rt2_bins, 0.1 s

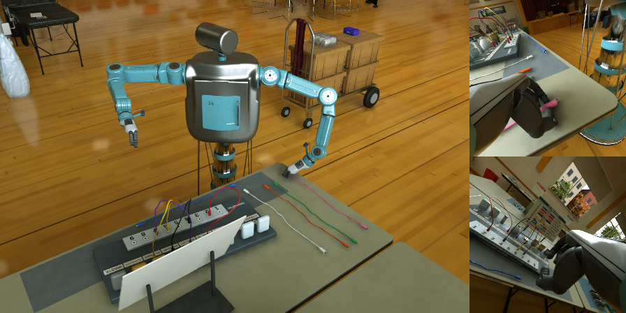R 472 -350 293, 34 16 -93, 84 39 38, 10, tips 17 30 106, 18 65 108, 7 44 74. L 195 364 -4, -38 -28 -88, -64 77 3, 1, tips 18 -34 106, 19 -57 107, 7 -44 67. Base. Camera 2016 228 1244, -84 -7 -53, -8 100 0

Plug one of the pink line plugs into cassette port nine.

0 128 128 128 128 128 128 230 128 128 128 128 128 128 128 128 128 127 128 128 118 140 128 254 128 128 128 128 128 128 128 128 127 128 128 128
